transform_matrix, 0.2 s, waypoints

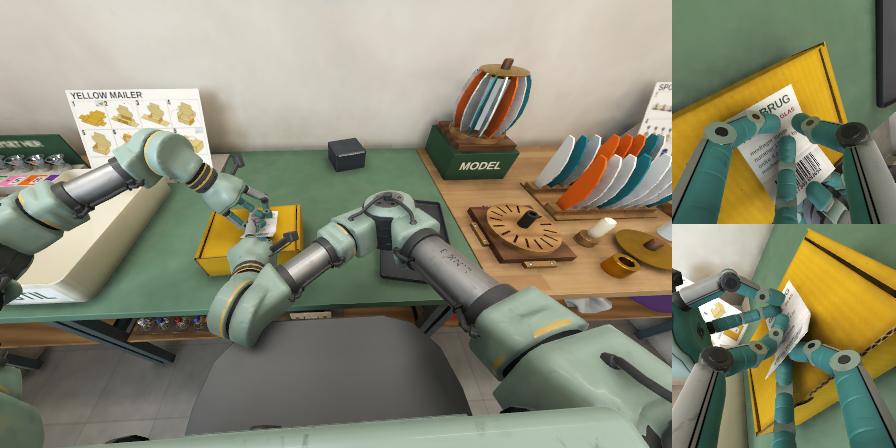R 443 165 922, 89 20 -40, -41 -1 -91, 13, tips 0 -16 147, 9 8 145, -13 8 146. L 514 165 915, 11 -53 -84, 15 -83 54, 15, tips 0 17 147, 13 -5 145, -14 -4 145. Base. Camera 102 -1 1330, 67 -4 -74, -6 -100 0
right matrix: 0.189 -0.407 0.894 0.443 -0.979 -0.011 0.202 0.165 -0.072 -0.913 -0.400 0.922; gripper: 0.013; thumb: 0.000 -0.016 0.147; index: 0.009 0.008 0.145; middle: -0.013 0.008 0.146
left matrix: 0.983 0.151 0.106 0.514 0.184 -0.830 -0.527 0.165 0.008 0.537 -0.844 0.915; gripper: 0.015; thumb: 0.000 0.017 0.147; index: 0.013 -0.005 0.145; middle: -0.014 -0.004 0.145
base: 0.000 0.000 0.000

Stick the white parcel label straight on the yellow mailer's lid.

right matrix: 0.188 -0.409 0.893 0.443 -0.980 -0.012 0.201 0.164 -0.072 -0.913 -0.402 0.922; gripper: 0.023; thumb: 0.000 -0.017 0.147; index: 0.020 0.010 0.146; middle: -0.017 0.009 0.146
left matrix: 0.983 0.156 0.097 0.513 0.184 -0.833 -0.522 0.164 -0.001 0.531 -0.848 0.904; gripper: 0.029; index: 0.018 -0.016 0.149; middle: -0.018 -0.019 0.149
base: 0.000 0.000 -0.001
